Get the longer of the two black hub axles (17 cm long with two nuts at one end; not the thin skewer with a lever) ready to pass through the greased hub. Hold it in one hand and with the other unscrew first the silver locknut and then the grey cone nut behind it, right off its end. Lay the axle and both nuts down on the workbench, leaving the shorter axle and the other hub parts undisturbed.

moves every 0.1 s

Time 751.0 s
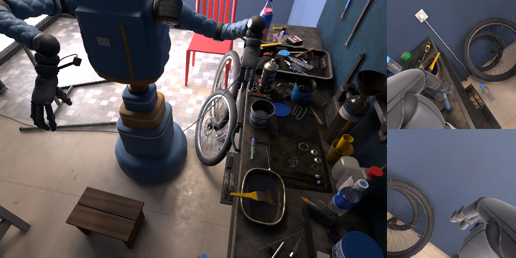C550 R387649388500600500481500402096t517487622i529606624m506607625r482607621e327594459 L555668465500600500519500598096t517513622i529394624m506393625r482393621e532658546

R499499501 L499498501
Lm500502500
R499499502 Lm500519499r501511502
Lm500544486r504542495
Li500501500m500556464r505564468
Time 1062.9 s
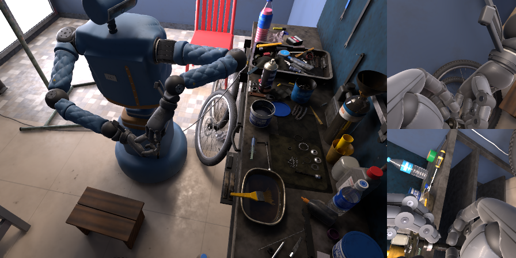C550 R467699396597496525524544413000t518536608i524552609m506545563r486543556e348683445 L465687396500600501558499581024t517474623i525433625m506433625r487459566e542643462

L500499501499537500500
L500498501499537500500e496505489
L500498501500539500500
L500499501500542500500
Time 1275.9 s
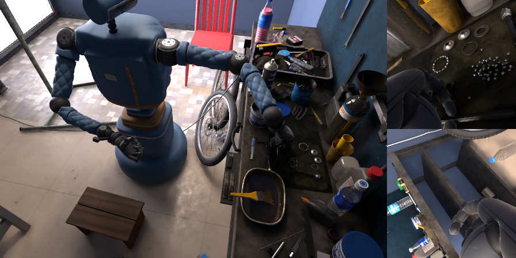C550 R442714402583447482537576446021t517521608i526572609m506544575r487540567e330713467 L595719408486599500403486479000t516467607i525445609m506455564r486458557e549657477

Lt500509501i501489500m500501505r500501505
Lt501506501m500502507r500502506
Lt500502500i500493500m500501508r500501506
Li500496501m500500506r500501505
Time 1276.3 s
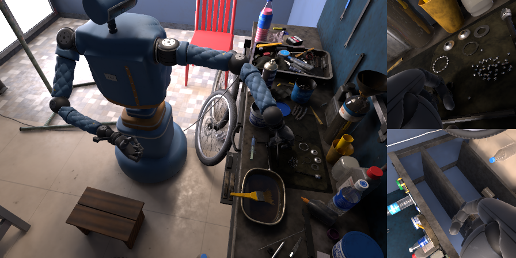C550 R442714402583447482537576446021t517521608i526572609m506544575r487540567e330713467 L595719408486599500403486479011t517473607i526435608m506457572r487460563e549657477

Lt500499500i500497501m500499504r500500504
hold
Lm500500501
Lm500500501
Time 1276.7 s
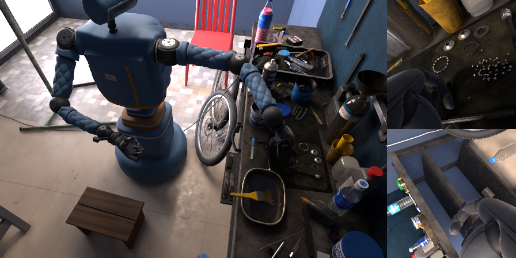C550 R442714402583447482537576446021t517521608i526572609m506544575r487540567e330713467 L595719408486599500403486479011t517473607i526434608m506456574r487460566e549657477

L500494502
L499488502
L498482501i500501500
L498477501i500502500
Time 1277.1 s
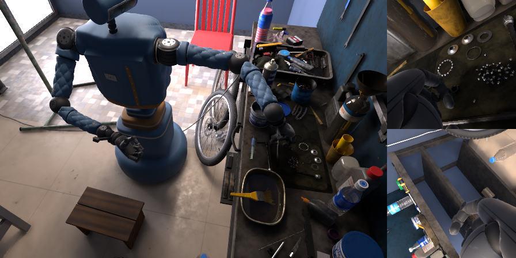C550 R442714402583447482537576446021t517521608i526572609m506544575r487540567e330713467 L594715408486599500403486479012t517472607i526433609m506456575r487460567e549657477

L495472502
L490469503
L482466505
L476465507
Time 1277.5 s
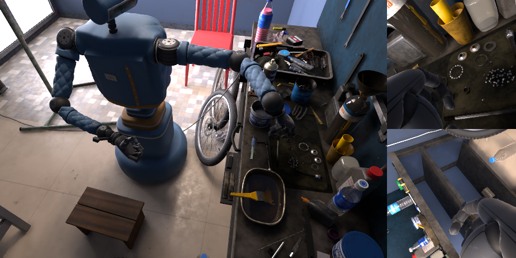C550 R442714402583447482537576446021t517521608i526572609m506544575r487540567e330713467 L590702409486599500403486479011t517472607i526435609m506456575r487460567e550656480

L473466508
L473468507501500500500
L478474506
L484481505
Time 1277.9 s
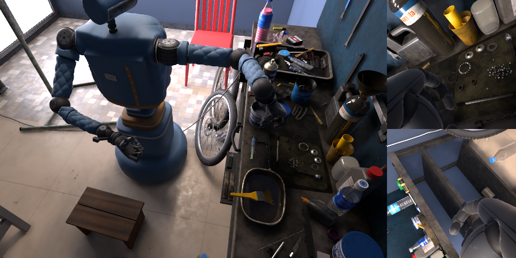C550 R442714402583447482537576446021t517521608i526572609m506544575r487540567e330713467 L579688411486599500403487478011t517472607i526435609m506456575r487460567e550655482

L492490503
hold
L499498501
hold
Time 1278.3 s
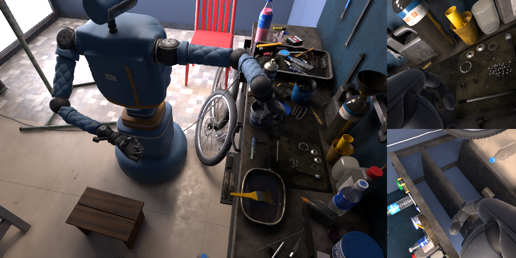C550 R442715402583447482537576446021t517521608i526572609m506544575r487540567e330713467 L578686412486599501403487478011t517472607i526435609m506456575r487460567e550655482

hold
hold
hold
hold
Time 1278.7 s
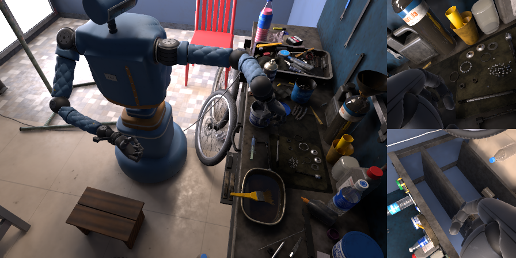C550 R442714402583447482537576446021t517521608i526572609m506544575r487540567e330713467 L577686412486599501403486478011t517472607i526435609m506456575r487460567e550655482

hold
hold
hold
hold
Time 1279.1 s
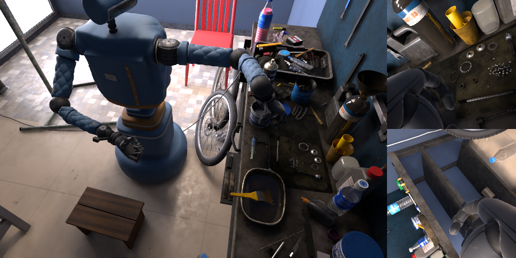C550 R442714402583447482537576446021t517521608i526572609m506544575r487540567e330713467 L577686412486599501403486478011t517472607i526435609m506456575r487460567e550655482

done
